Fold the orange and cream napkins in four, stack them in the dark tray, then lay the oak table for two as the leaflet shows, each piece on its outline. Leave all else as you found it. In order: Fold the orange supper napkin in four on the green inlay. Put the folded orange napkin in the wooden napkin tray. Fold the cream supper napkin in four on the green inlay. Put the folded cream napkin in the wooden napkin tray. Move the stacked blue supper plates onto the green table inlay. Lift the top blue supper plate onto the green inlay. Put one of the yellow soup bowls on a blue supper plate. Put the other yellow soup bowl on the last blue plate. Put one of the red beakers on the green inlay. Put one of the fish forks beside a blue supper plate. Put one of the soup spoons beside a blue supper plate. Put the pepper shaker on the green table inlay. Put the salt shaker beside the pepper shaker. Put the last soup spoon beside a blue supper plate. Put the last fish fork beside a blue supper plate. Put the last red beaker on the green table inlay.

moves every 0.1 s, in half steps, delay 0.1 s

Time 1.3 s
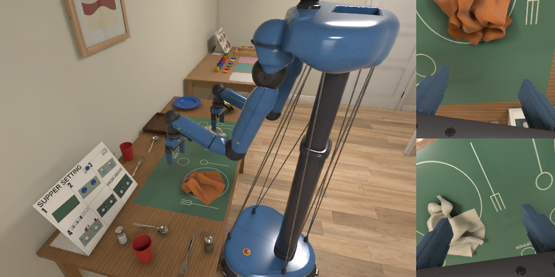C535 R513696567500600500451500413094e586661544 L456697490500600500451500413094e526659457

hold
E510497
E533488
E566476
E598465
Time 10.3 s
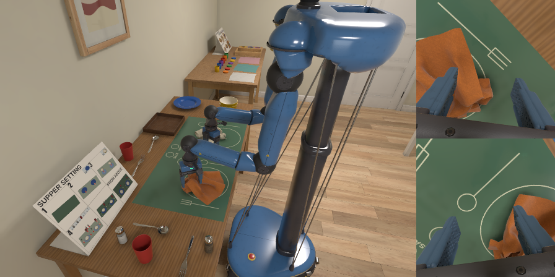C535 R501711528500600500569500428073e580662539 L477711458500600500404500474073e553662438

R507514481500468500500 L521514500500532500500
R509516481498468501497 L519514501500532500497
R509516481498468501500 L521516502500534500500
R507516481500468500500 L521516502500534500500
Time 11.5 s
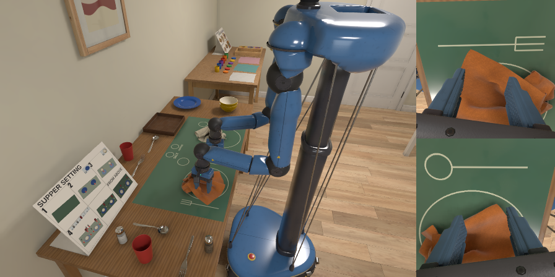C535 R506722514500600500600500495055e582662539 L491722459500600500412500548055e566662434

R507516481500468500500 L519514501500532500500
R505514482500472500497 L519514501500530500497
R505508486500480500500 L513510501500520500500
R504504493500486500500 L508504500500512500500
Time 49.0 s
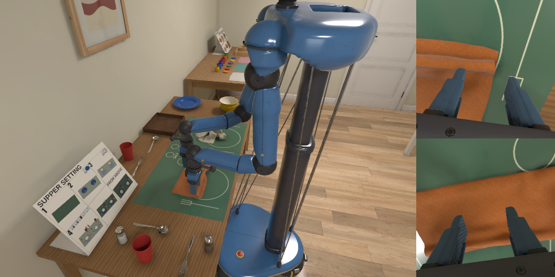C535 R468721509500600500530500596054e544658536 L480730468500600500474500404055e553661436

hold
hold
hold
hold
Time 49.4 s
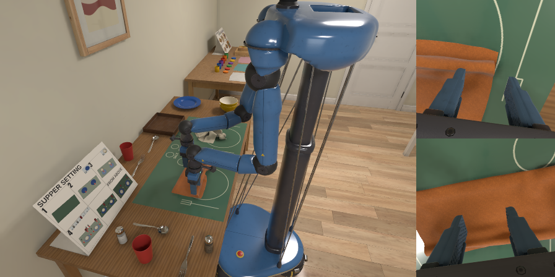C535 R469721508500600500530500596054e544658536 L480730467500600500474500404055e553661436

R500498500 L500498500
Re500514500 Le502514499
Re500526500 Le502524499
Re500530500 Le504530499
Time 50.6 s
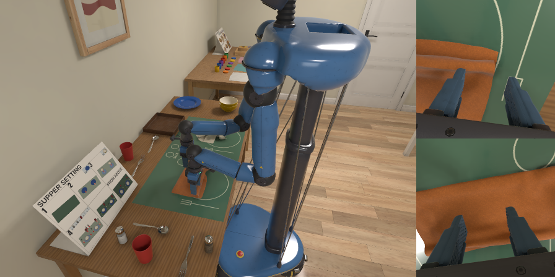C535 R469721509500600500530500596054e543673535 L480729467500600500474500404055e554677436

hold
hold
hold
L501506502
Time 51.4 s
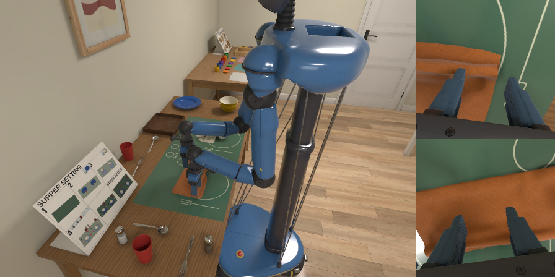C535 R469721508500600500530500596054e543675535 L481733469500600500474500404048e554678435

L507526509
L506520507
L504514505
L501506502500500500497
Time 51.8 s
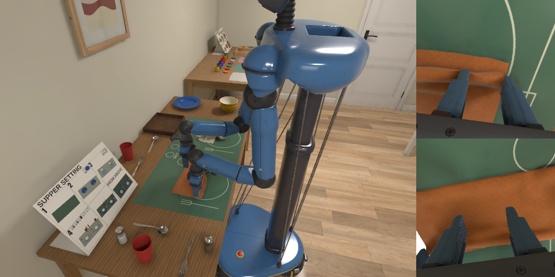C535 R469721509500600500530500596054e543675535 L482738470500600500474500404045e554678435

hold
L500500500
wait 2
L500506500
L500510500
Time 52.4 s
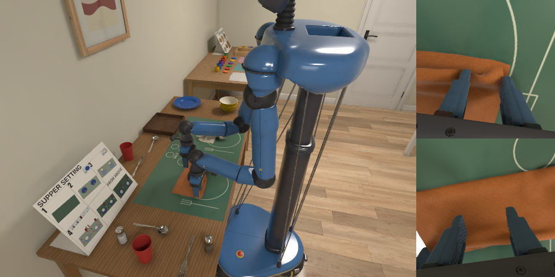C535 R469721509500600500530500596054e543675535 L482739470500600500474500404042e554678435

hold
hold
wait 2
L500502500
L500504500
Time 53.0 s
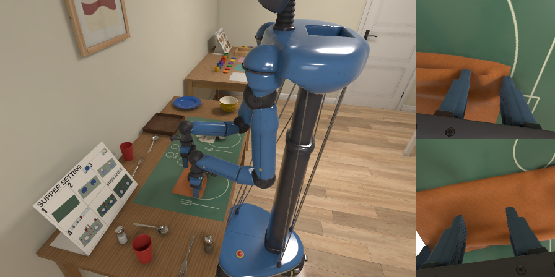C535 R469721509500600500530500596054e543675535 L482740470500600500474500404042e554678435

hold
L500502500500500500490
L500504500500500500490
L500504500500500500490
hold
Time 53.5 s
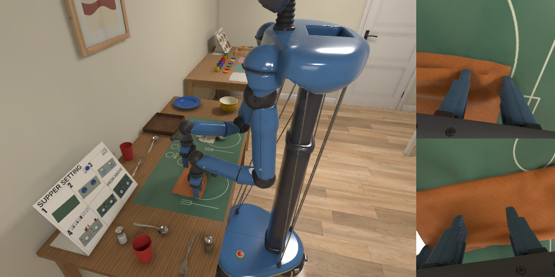C535 R469721508500600500530500596054e543675535 L482740470500600500474500404042e554678435

hold
hold
L500504500500500500490
L500504500500500500490
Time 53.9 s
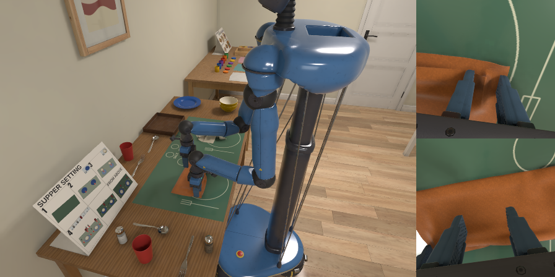C535 R469721509500600500530500596054e543675535 L482740471500600500474500404025e554678435

L501502498499500498503
L501504498
L500504500498500501492
L502504499498500501490
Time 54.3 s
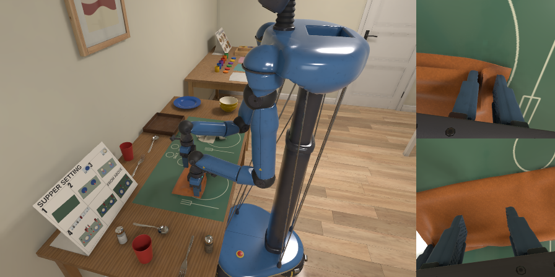C535 R469721509500600500530500596054e543675535 L482740471500600501474501404023e554678435

L502504499500500500490
L500504500500500500490
hold
L501504498500500500503
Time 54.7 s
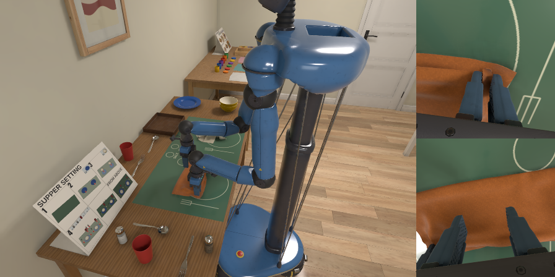C535 R469721509500600500530500596054e543675535 L482740471500600500473500404014e554678435

L501504498500500500493
hold
L502506499
hold
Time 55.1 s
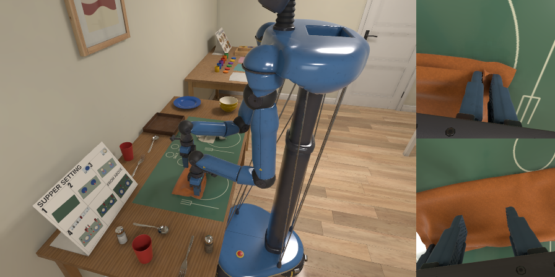C535 R469721509500600500530500596054e543675535 L482740471500600500474500404008e554678435

hold
L499504498499500498495
hold
hold
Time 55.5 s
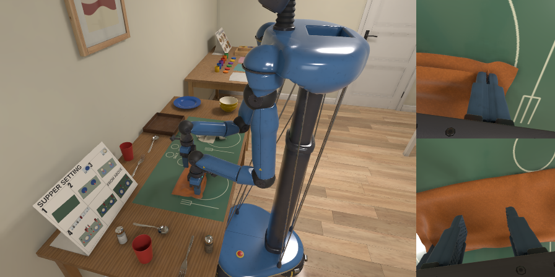C535 R469721509500600500530500596054e543675535 L482740471500600500473500404002e553678435

L502506499
hold
hold
L501504498
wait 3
L501502498
L503498497
L507492494
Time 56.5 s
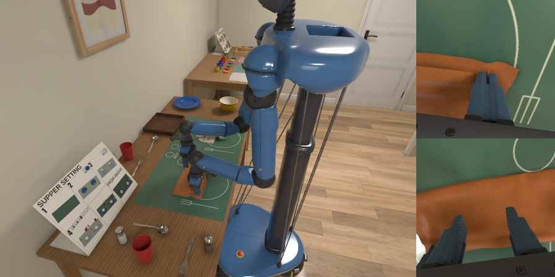C535 R469721509500600500530500596054e543675535 L482740470500600500473500404002e554678435

L507486494
L507484494
L507486494
L505488496499500502500
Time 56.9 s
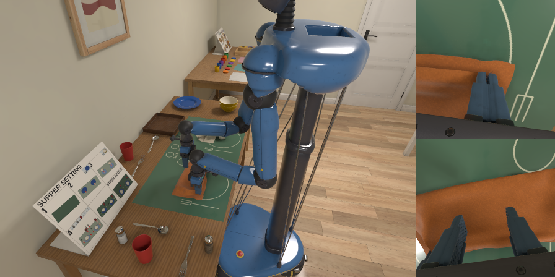C535 R469721508500600500530500596054e543675535 L484737469500600500473500404002e555678434

L503492497
L502496499500500500500
hold
L500500500
hold
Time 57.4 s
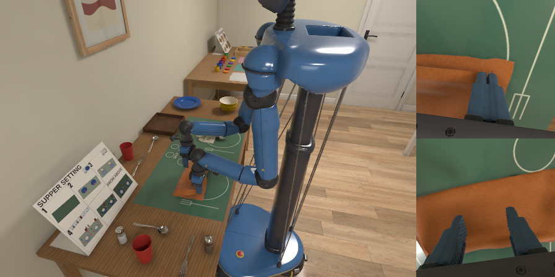C535 R469721508500600500530500596054e543675535 L485736469500600500473500404002e556678433

hold
L500502500
L501506498
L501508496
L500508494500498500539
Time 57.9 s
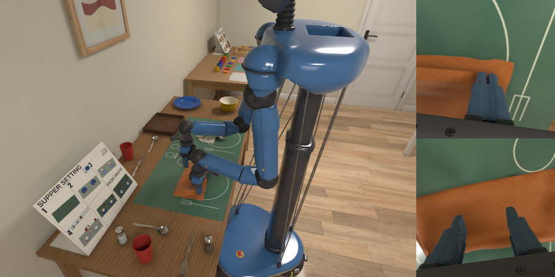C535 R469721509500600500530500596054e543675535 L485737468500600500473500404002e557678433

L500504492
L499498490500500500540
L497494488500500500540
L497490488500500500540
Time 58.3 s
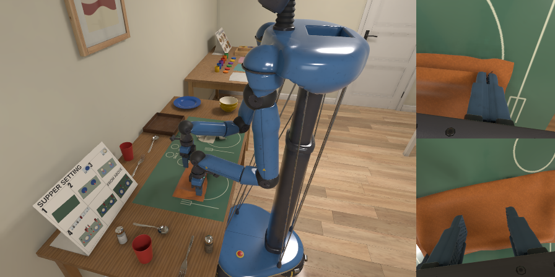C535 R469721509500600500530500596054e543675535 L484738467500600500474500403002e557678434

L497488490500500500540
L498490492499500498532
L499492496
L498494499
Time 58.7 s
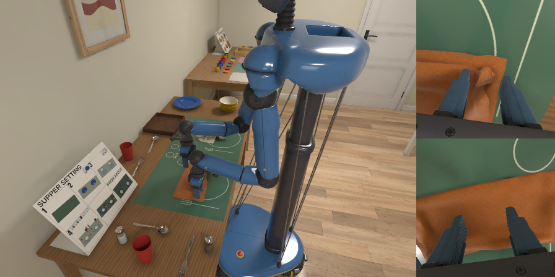C535 R469721508500600500530500596054e543675535 L484735464500600500474500403043e558678434

hold
hold
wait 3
L501504498
L501510496502500501500
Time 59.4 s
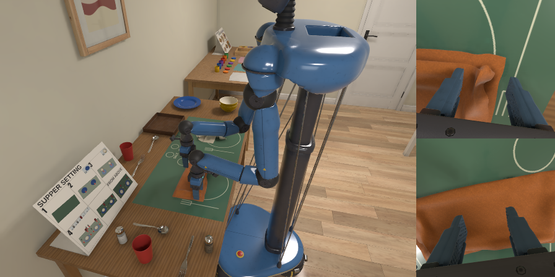C535 R469721509500600500530500596054e543675535 L484735464501600500474500403059e557678434

L501512496
L501512498502500499500
L503512497504502499500
L501510496
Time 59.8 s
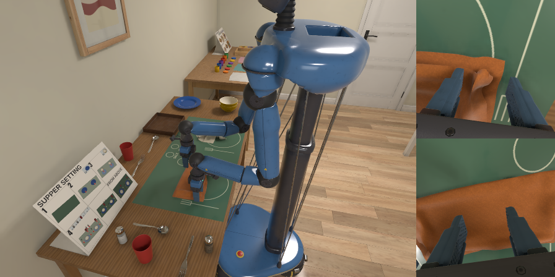C535 R469721508500600500530500596054e543675535 L484738463500600502474502403059e558678434

L501506496
hold
L500500500
hold
L500500500
L500506500
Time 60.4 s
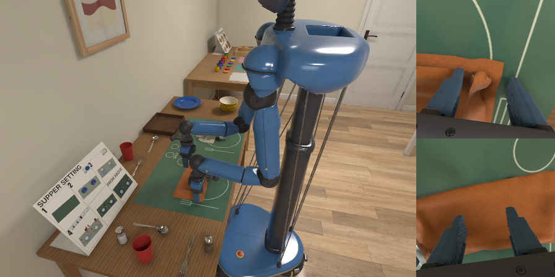C535 R469721509500600500530500596054e543675535 L484739463500600503473503404059e559678435

L500512500
L500506500
hold
hold
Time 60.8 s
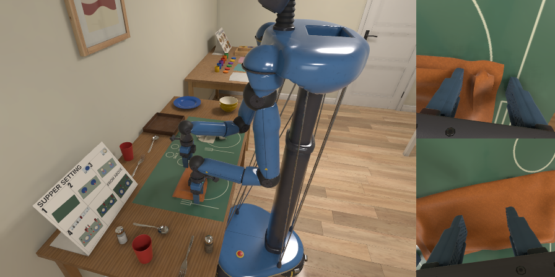C535 R469721508500600500530500596054e543675535 L484740463500600503473503404059e559678435

L500502500
L500504500
L500504500
hold
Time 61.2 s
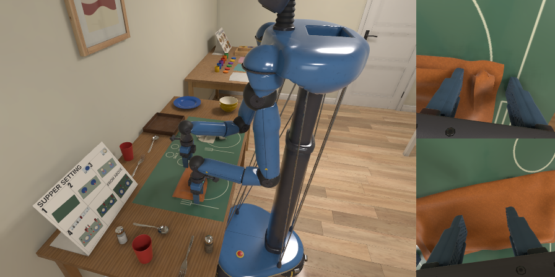C535 R469721508500600500530500596054e543675535 L484741463500600503473503404059e559678435

L500504500500500500488
hold
hold
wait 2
L502504499
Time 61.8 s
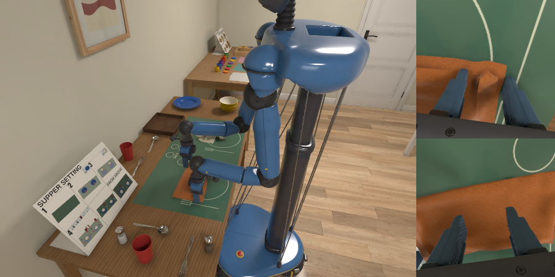C535 R469721509500600500530500596054e543675535 L484741463500600503473503404048e559678435

L502504499500500500490
L502506499500500500490
L501506498498500501497
hold
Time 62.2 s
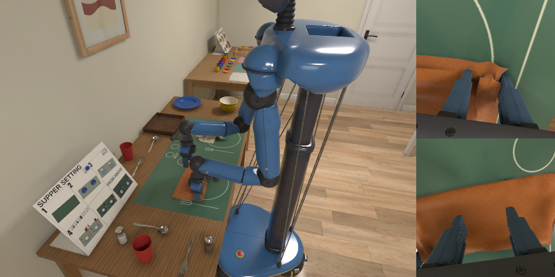C535 R469721509500600500530500596054e543675535 L484741463500600504473504404035e559678435

L501506498498498499490
hold
L501506498500500500497
hold
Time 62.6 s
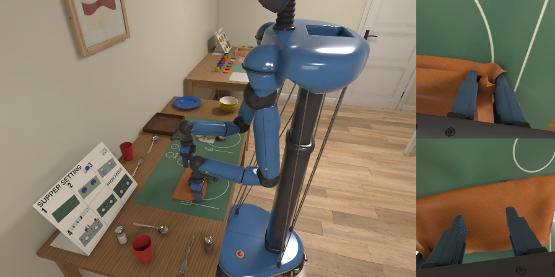C535 R469721509500600500530500596054e543675535 L484740463500600503474503404023e559678435

L501506498498500499490
hold
L499506498498500501497
hold
L502506499500500500494
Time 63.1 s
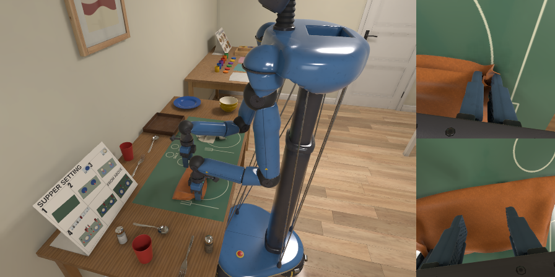C535 R469721509500600500530500596054e543675535 L484740463500600503474503404013e559678435

L501506498500500500494
L501506498499500498495
L502506499499500498495
L500506500500500500495
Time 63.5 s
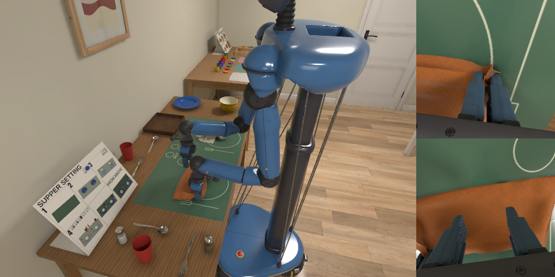C535 R469721509500600500530500596054e543675535 L484740463500600503474503404011e559678435

hold
hold
hold
R495502491 L502504499
R488504478 L502502499502500501500
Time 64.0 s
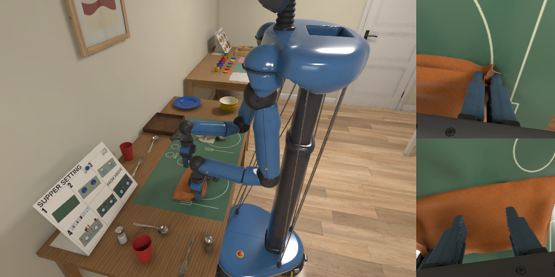C535 R469721508500600500530500596054e543675535 L484740463500600503474503404011e559678435

R479506462500498500500 L500500500505500505500
R472508450 L500498500508500506500
R471510442500498500500 L500496500510500506500
R472512437500496500500 L502496499510500506500
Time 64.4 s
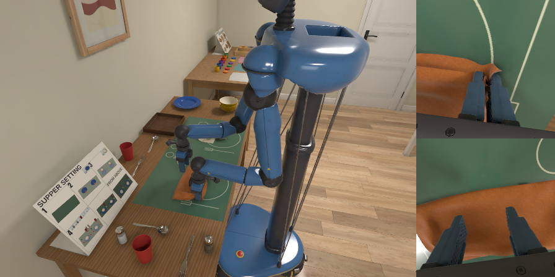C535 R464723499500600500529500596054e538673532 L484740463497600508474507404011e561677434

R476514434 L500496500510500506500
R478514436498498501500 L500498500510500506500
R480514435 L500498500510500506500
R482514434 L500498500510500506500
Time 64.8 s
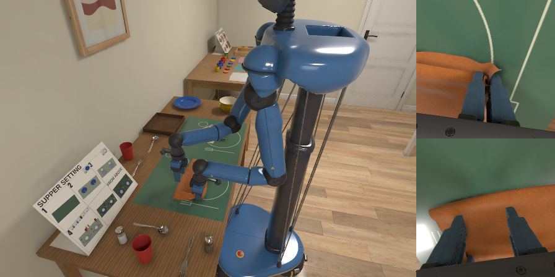C535 R458726485500600500527500596054e529667524 L484739463493599515473513404011e565676435

R484516436 L500498500512500505500
R488516441 L500500500510500506500
R492510455 L500500500507500504500
R494506472
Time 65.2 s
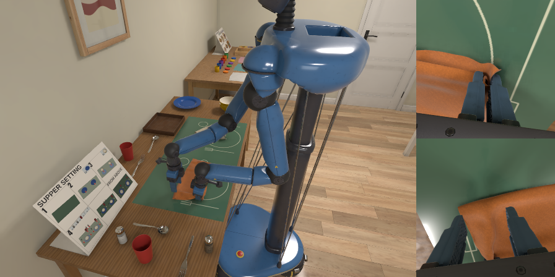C535 R455730471500600500526500596054e522660515 L484739463489597523473519406011e569675436

R499502488 L500500500502500501500
hold
hold
hold
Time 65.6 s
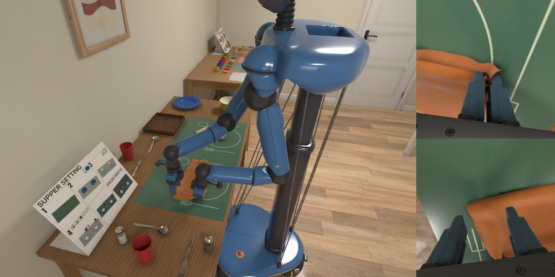C535 R455730468500600500527500596054e520658512 L484739463488596525473521406011e569675437

R499504498
R499510496502500499500
R498518494
R500524492502500499497
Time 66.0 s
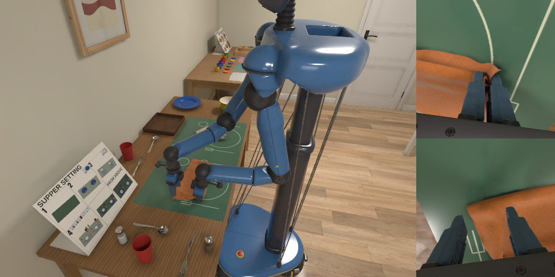C535 R455731468500600501527499596054e520657511 L484739463488596525473521406011e569675437

R502526491
R500524492502498501496
R500520494
R501512496500500500500
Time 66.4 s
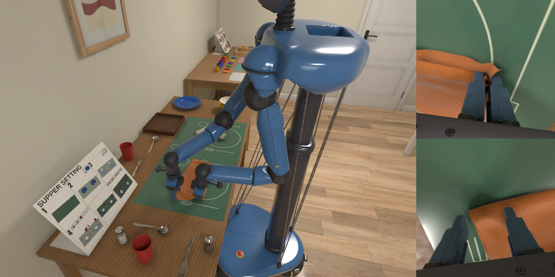C535 R455738466500600502526498597050e517653508 L484739463488596525473521406011e569675437

hold
R500500500
hold
hold
R500504500
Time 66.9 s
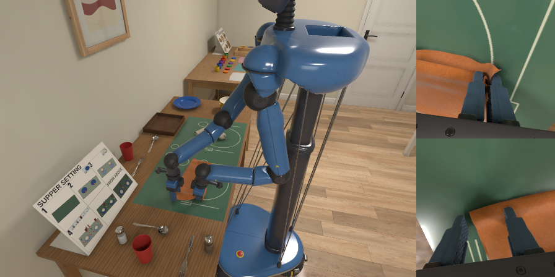C535 R455739466501600502526498597050e516651507 L484739463488596525473521406011e569675437

R500512500
R500512500
R500510500
R500510500
